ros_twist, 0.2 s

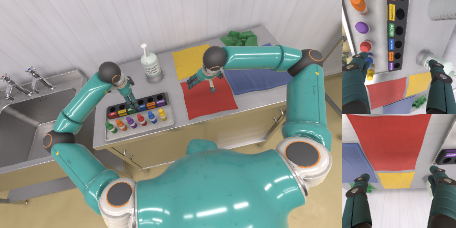R 460 -119 1079, 43 1 -90, 0 100 1, 126, tips 0 -75 146, 12 74 147, -12 74 147. L 500 221 1079, 35 0 -94, 94 1 35, 126, tips 0 75 145, 12 -74 147, -12 -74 147. Base. Camera -32 26 1665, 53 5 -85, -19 -97 -18

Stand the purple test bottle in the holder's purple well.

right_twist: {linear: {x: 0.000, y: 0.000, z: 0.000}, angular: {x: 0.00, y: 0.00, z: 0.00}}
right_gripper: {position: 0.126}
right_thumb: {thumb_x: 0.000, thumb_y: 0.000, thumb_z: 0.000}
right_index: {index_x: 0.000, index_y: 0.000, index_z: 0.000}
right_middle: {middle_x: 0.000, middle_y: 0.000, middle_z: 0.000}
left_twist: {linear: {x: 0.000, y: 0.000, z: 0.000}, angular: {x: 0.00, y: 0.00, z: 0.00}}
left_gripper: {position: 0.126}
left_thumb: {thumb_x: 0.000, thumb_y: 0.000, thumb_z: 0.000}
left_index: {index_x: 0.000, index_y: 0.000, index_z: 0.000}
left_middle: {middle_x: 0.000, middle_y: 0.000, middle_z: 0.000}
cmd_vel: {linear: {x: 0.043, y: 0.106}, angular: {z: 0.00}}
